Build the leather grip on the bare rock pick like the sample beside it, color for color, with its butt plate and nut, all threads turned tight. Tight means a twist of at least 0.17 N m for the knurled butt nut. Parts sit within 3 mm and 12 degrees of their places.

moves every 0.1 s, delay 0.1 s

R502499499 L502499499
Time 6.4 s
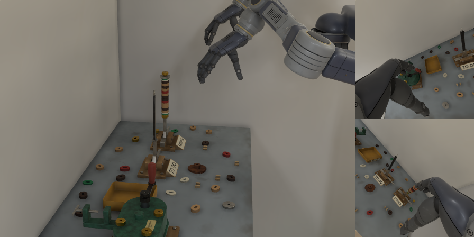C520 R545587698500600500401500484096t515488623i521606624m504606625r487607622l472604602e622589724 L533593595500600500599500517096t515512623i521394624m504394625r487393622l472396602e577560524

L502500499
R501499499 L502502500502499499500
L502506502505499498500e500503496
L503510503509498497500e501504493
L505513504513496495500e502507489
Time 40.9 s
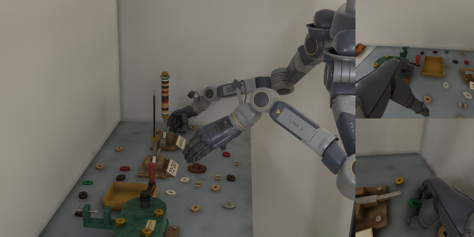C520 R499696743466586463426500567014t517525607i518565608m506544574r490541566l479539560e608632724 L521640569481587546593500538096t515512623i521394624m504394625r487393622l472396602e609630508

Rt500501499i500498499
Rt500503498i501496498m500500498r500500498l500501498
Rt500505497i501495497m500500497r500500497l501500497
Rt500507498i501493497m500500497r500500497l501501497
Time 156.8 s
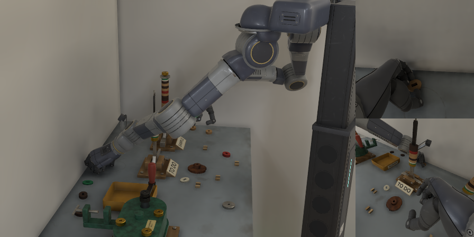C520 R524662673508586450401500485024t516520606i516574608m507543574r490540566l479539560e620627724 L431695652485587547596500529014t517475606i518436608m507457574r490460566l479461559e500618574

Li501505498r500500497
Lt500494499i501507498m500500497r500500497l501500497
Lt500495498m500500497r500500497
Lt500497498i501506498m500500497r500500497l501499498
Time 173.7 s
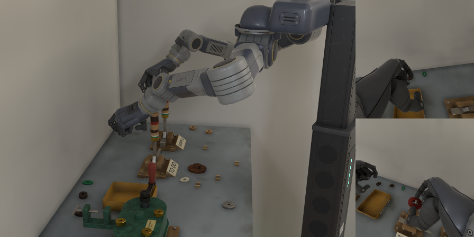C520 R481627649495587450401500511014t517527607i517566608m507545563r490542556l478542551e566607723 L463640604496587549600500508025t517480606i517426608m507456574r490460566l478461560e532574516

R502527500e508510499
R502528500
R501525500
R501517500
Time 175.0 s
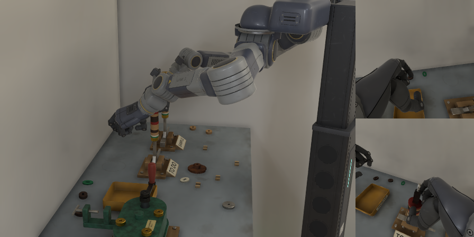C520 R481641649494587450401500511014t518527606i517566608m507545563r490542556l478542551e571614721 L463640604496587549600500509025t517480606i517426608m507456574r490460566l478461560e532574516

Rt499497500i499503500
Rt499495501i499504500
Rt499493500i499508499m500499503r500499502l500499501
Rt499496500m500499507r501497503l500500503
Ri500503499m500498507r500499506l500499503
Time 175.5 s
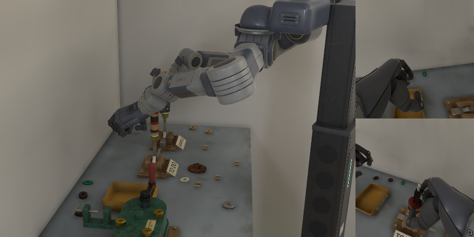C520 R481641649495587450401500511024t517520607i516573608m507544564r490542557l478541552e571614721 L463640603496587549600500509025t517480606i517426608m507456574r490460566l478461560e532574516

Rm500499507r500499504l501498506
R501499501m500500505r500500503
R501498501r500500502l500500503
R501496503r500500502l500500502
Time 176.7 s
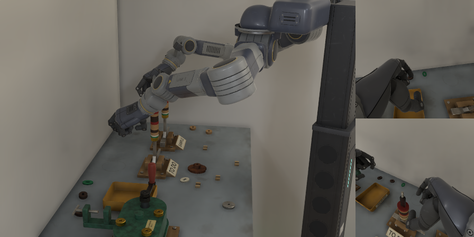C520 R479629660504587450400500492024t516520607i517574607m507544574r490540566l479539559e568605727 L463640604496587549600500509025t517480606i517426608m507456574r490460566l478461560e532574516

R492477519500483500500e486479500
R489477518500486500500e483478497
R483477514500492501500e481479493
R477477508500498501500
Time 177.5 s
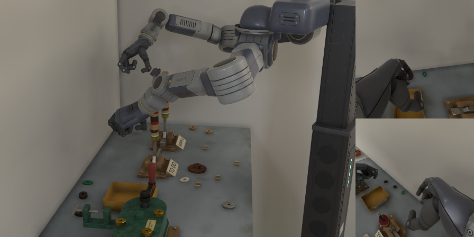C520 R461609666514586452404500473024t516520607i517574607m507544574r490540566l479539559e550585715 L463640604496587549600500509025t517480606i517426608m507456574r490460566l478461560e532574516

R468475474
R472478476501500501500
R479483482
R488489489
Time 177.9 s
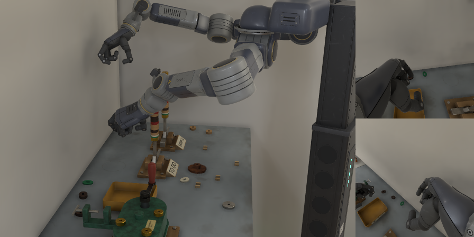C520 R446598655514587452404500473024t516520607i517574607m507544574r490540566l479539559e539570694 L463640603496587549600500509025t517480606i517426608m507456574r490460566l478461560e532574516

R496494495
R500497499
R502499501
hold
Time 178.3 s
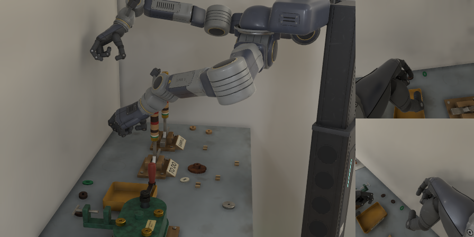C520 R444596652513587452403500474024t516520607i517574607m507544574r490540566l479539559e538566688 L463640603496587549600500509025t517480606i517426608m507456574r490460566l478461560e532574516

hold
B500496500
B499485500
B498470501
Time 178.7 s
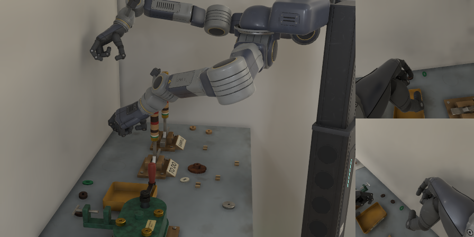C520 R444596653513587452403500474024t516520607i517574607m507544574r490540566l479539559e539566689 L463640604496587549600499508025t517480606i517426608m507456574r490460566l478461560e532574517

L504497505500499501500 B497457501
B497448501
B497444501
B497446501
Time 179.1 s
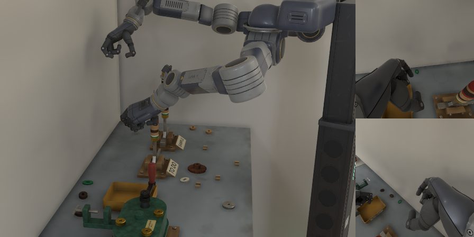C520 R456596670513587452404500474024t516520607i517574607m507544574r490540566l479539559e552567709 L476639621495587550600500510025t517480606i517426608m507456574r490460566l478461560e547575536

R501500495500500500500 B497454501
B498467501
B499482500
hold
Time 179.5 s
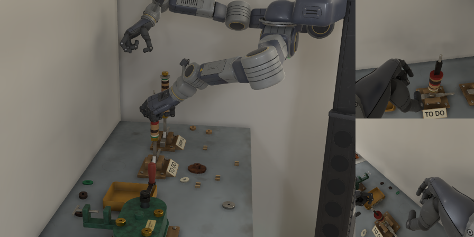C520 R467596685513586451404500474024t516520607i517574607m507544574r490540566l479539559e561566720 L487639636495587549599500510025t517480606i517426608m507456574r490460566l478461560e556575548

R499501496
hold
hold
hold
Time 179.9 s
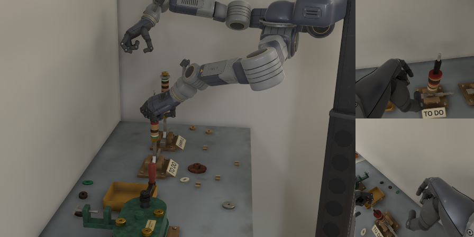C520 R465597683513587452404500474024t516520607i517574607m507544574r490540566l479539559e561566720 L485640634495587550599500510025t517480606i517426608m507456574r490460566l478461560e556575548

hold
hold
hold
hold
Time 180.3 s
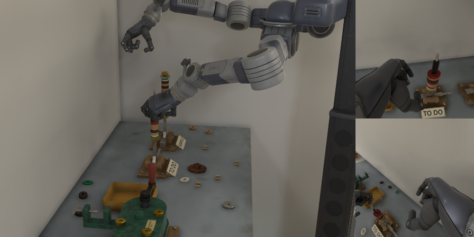C520 R466596685513587452404500474024t516520607i517574607m507544574r490540566l479539559e561566720 L486640636495587550600500510025t517480606i517426608m507456574r490460566l478461560e556575548

hold
L507499505
L513498510
L522497517
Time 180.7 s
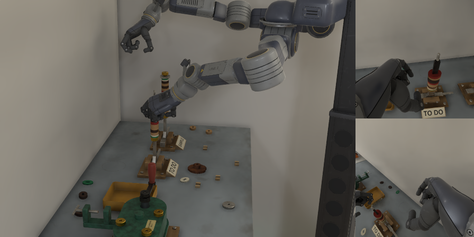C520 R466596684513587452404500474024t516520607i517574607m507544574r490540566l479539559e561566720 L487640636495587550600500510025t517480606i517426608m507456574r490460566l478461560e556577548

L529498524500499500500
L531501531e490533510
L529506538e479538517
L522514543e471545527
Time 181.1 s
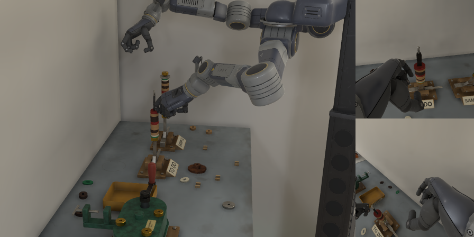C520 R466596684513587452404500474024t516520607i517574607m507544574r490540566l479539559e561566720 L499640648495587550599500511025t517480606i517426608m507456574r490460566l478461560e553591552

L515521546e468547536
L511524548e469544542
L509525548e474541546
L509526548e480537548
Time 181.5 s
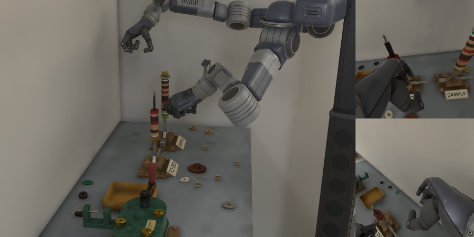C520 R466596684513587452404500474024t516520607i517574607m507544574r490540566l479539559e561566720 L505649668495587550599500511025t517480606i517426608m507456574r490460566l478461560e540611570

L508525548e485533549
L508524548e490530549
L509524549e494526549
L510524549500501501500e496521548
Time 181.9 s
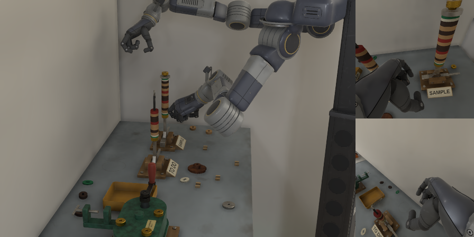C520 R466596684513587452404500474024t516520607i517574607m507544574r490540566l479539559e561566720 L508661690495587549599499511025t517480606i517426608m507456574r490460566l478461560e535624592

L510523549500502501500e497516547
L509522550501503500500e497511546
L509521550501503500500e496506546
L509520550501503500500e495501547
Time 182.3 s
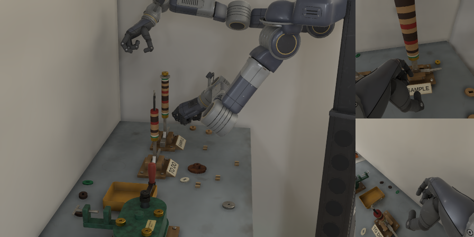C520 R466596684513587452404500474024t516520607i517574607m507544574r490540566l479539559e561566720 L512672711497587549600499507025t517480606i517426608m507456574r490460566l478461560e534630613

L509520550501504501500e495497549
L509520551501504501500e497493550
L509519550501503500500e500491551
L507516546501503500500e503490547
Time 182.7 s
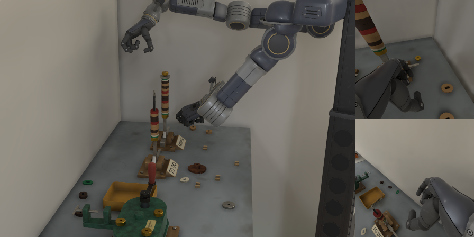C520 R466596684513587452404500474024t516520607i517574607m507544574r490540566l479539559e561566720 L517682733499587549600500502025t517480606i517426608m507456574r490460566l478461560e534628634

L506513540501503500500e505490541
L504508528e505491530
L502504517501501500500
L501501508
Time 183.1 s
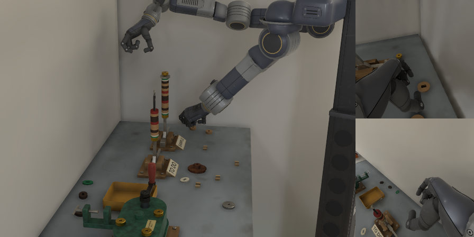C520 R466596684513587452404500474024t516520607i517574607m507544574r490540566l479539559e561566720 L520688748501587550600500499025t517480606i517426608m507456574r490460566l478461560e536624648

hold
hold
hold
hold
hold
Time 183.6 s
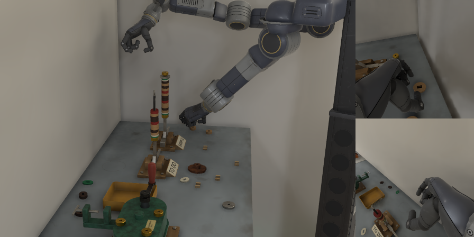C520 R466596684513587452404500474024t516520607i517574607m507544574r490540566l479539559e561566720 L519688749501587550600500499025t517480606i517426608m507456574r490460566l478461560e536624648

L500500500500502501500
L500502500500505501500
L500505501500508500500
L501507502500511500500
L500509503500511500500
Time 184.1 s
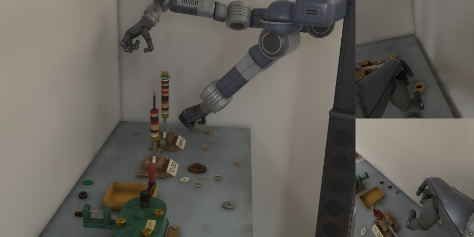C520 R466596684513587452404500474024t516520607i517574607m507544574r490540566l479539559e561566720 L519690750505587550599500489025t517480606i517426608m507456574r490460566l478461560e535624646

L500509504500509500500
L501508505500505500500
L502507504
L502505503
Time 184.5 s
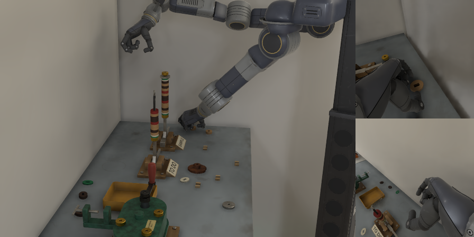C520 R466596684513587452404500474024t516520607i517574607m507544574r490540566l479539559e561566720 L519694752511587549598500479025t517480606i517426608m507456574r490460566l478461560e535624647

L502503502
hold
hold
Lt500497500i500504500
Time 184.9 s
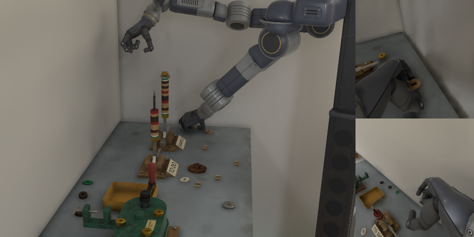C520 R466596684513587452404500474024t516520607i517574607m507544574r490540566l479539559e561566720 L520695753511587549598500479025t517480606i517426608m507456574r490460566l478461560e536624648

Lt500496500i500505500
Li500505500
Lt500496500i500505500
L501500499i501505500
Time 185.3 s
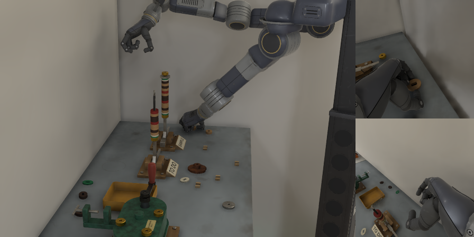C520 R466596684513587452404500474024t516520607i517574607m507544574r490540566l479539559e561566720 L520695753511587549598500479017t517476607i517432608m507456574r490460566l478461560e536624648

Li501505500
Lt501498500
Lt500500499i500502499m500500499
Lt500497499i500503498m500500497r500500498l501500498
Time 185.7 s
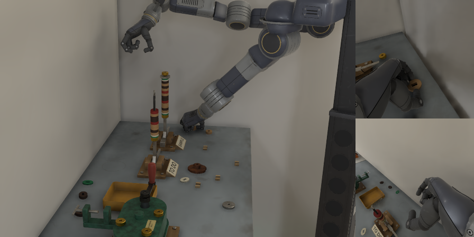C520 R466596684513587452404500474024t516520607i517574607m507544574r490540566l479539559e561566720 L520695752511587549598500479014t517475607i518435608m507456574r490460566l478461560e536624648

Lt500495498i501505497r500500497
Lm500500497r500500497l501500497
Lt500494498i501508498m500500497r500500497
Li501508497m500500497r500500497l501500497
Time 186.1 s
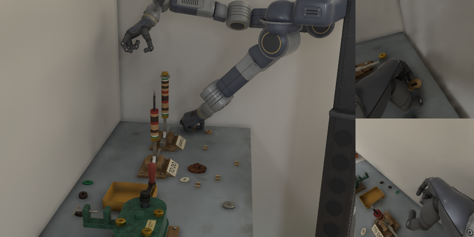C520 R466596684513587452404500474024t516520607i517574607m507544574r490540566l479539559e561566720 L520695752511587549598500479013t517473607i518435608m507456570r490460562l479461557e536624648

Lm500500497r500500497
Lm500500497r500500497l500500498
L501499500m500500497r500499497l500500498
L501497500
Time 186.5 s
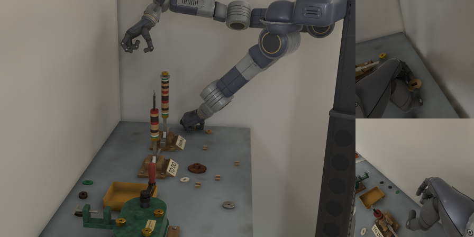C520 R466596684513587452404500474024t516520607i517574607m507544574r490540566l479539559e561566720 L520695752511587549598500479013t517473607i517435608m507456567r491460559l479461554e536624648

L501494500m500500497l500499498
L500488499r499499498e494496498
L501482498e491495496
L501477493m500499499r499499499l500499499e490497489
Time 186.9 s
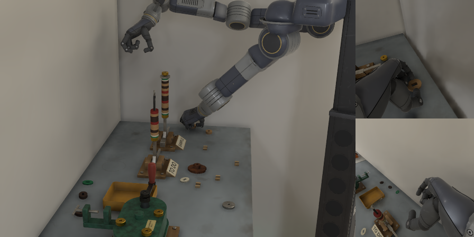C520 R466596684513587452404500474024t516520607i517574607m507544574r490540566l479539559e561566720 L520691752510587549598500479013t517473607i517435608m507456564r490459557l479460552e534623647

L499474486e489499481
L497472476e488501471
L497471467500501500500r500498499l500499500e489502463
L496470461e491502458
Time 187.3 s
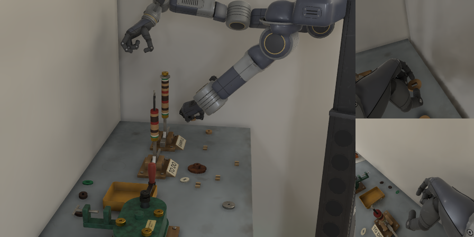C520 R466596684513587452404500474024t516520607i517574607m507544574r490540566l479539559e561566720 L519680744510587549598500479014t517473607i517435608m507455563r490458556l478459551e530623639

L496471458e493501456
L496471457e495499456
L495471457e496495457
L495471457e497492457
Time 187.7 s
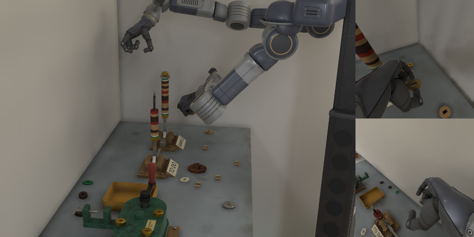C520 R466596684513587452404500474024t516520607i517574607m507544574r490540566l479539559e561566720 L516665724511586549598500478014t517473607i517435608m507455563r490457556l478458551e527623614

L495470457e498490458
L495470457e499487458
L494470457e500483458
L492469459e501480460
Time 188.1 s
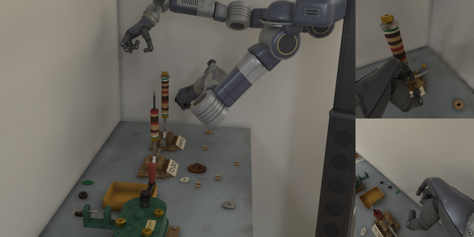C520 R466596684513587452404500474024t516520607i517574607m507544574r490540566l479539559e561566720 L513652705511586549598500478014t517473607i517435608m507455563r490457556l478458551e527618595

L489469460e502477461
L487468461e503474463
L485467462500499500500e505473464
L484467463e508471465
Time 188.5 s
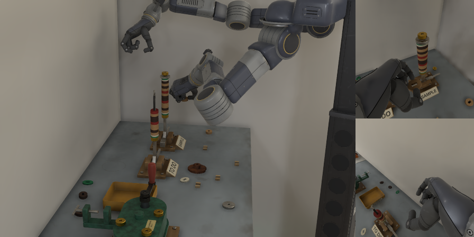C520 R466596684513587452404500474024t516520607i517574607m507544574r490540566l479539559e561566720 L508640689511586549598500479014t517473607i517435608m507455563r490457556l478458551e528610582

L484467464500499500500e510470467
L484467463499499500500e513470469
L484468463499499500500e517472470
L483471463500499500500e521473472
